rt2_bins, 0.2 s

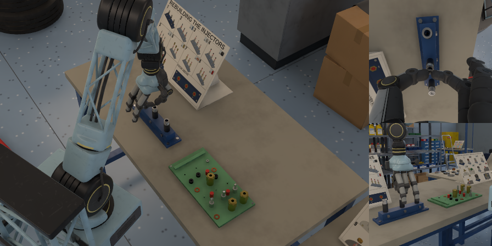R 585 164 111, 0 0 -100, -90 44 0, 4, tips 0 -16 158, 30 95 177, 0 11 160, -30 95 176. Camera -392 -682 1434, 54 39 -74, 58 -81 0

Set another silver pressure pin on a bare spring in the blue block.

0 128 128 125 128 128 128 255 128 128 128 128 128 128 128 128 128 128 128 128
